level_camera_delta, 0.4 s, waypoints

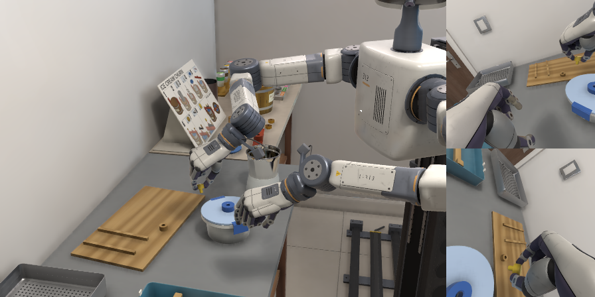R -81 648 1252, -26 93 24, -85 -10 -52, 7, tips 15 31 124, 16 60 125, 7 45 62, -10 43 55, -22 42 51. L 51 638 1039, -20 93 31, 98 19 4, 31, tips 15 -15 124, 15 -78 125, 6 -43 75, -10 -40 66, -22 -39 60. Base. Camera 799, -1 40 92, 100 3 0

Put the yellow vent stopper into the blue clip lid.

R543509490531491514493t501509498i501491498m500500500r500500500l500500500 L500500500t499500500m500500500l501500499
